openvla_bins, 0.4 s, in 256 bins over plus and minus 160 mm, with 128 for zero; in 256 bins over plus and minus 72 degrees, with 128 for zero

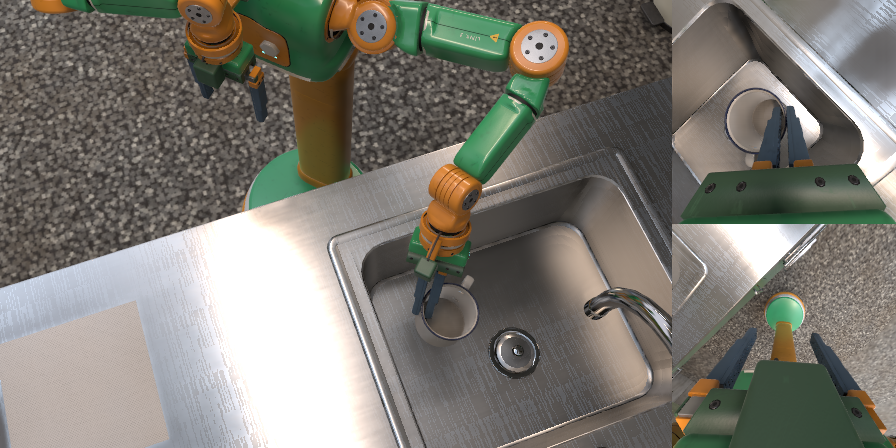R -150 -180 973, 0 36 93, -90 -41 16, 80. L 134 128 1011, -9 76 65, -94 -27 18, 7. Camera 1925, 0 -36 -93

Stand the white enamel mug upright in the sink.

128 128 128 128 128 128 255 134 157 194 129 121 112 0
